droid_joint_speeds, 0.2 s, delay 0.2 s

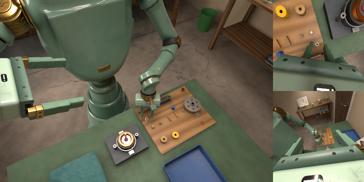R joints 67 51 -33 107 -81 91 -62, 415 -146 535, -3 91 -41, 100 2 -3, 110. L joints 23 28 -55 110 56 -101 -121, 371 104 67, 24 -13 -96, -50 -86 -1, 35. Torso joints 436. Base. Camera 683 -125 820, -50 27 -82, 48 88 0

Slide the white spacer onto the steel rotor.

[0.00, 0.00, 0.00, 0.00, 0.00, 0.00, 0.00, 0.00, -0.01, 0.01, 0.00, -0.01, -0.01, 0.05, -0.03, 0.68, 0.000, 0.000, 0.000, 0.00]
